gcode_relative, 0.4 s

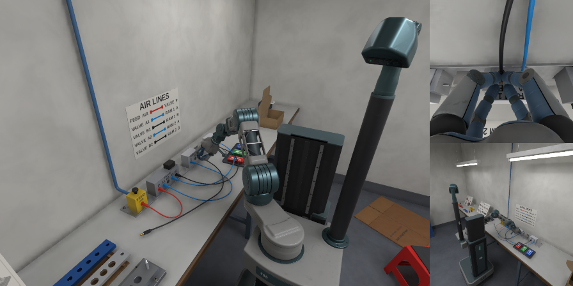R -362 -602 76, -1 -59 -81, 70 -58 41, 12, tips 0 -13 159, 14 0 159, 0 18 158, -17 0 158. Base. Camera 662 88 822, -76 -45 -47, -50 87 -1

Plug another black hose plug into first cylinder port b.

G91 G1 X-2.9 Y-16.6 Z-9.1 A0.1 B-0.1 C0.1 S0.0
